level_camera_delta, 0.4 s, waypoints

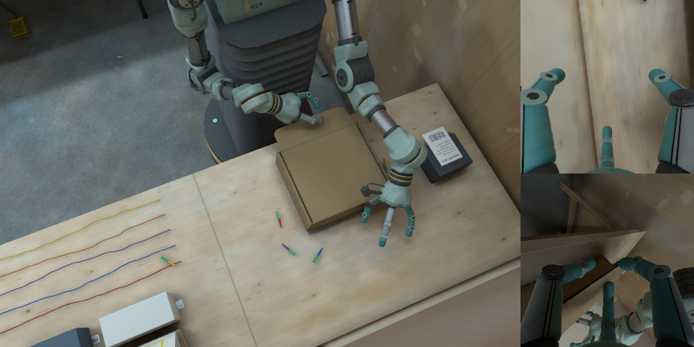R 170 1161 612, 82 57 8, 55 -82 14, 40, tips 0 -29 147, 25 14 146, -23 16 146. L 353 1148 237, -15 64 -75, -62 54 58, 132, tips 0 73 147, 64 -37 147, -64 -37 147. Base. Camera 1243, 0 94 34, 100 0 0

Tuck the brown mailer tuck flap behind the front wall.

R505530482474495505501i500500500m496497501 L498504501500499500501t500501500i500500500m499499500 B500500500
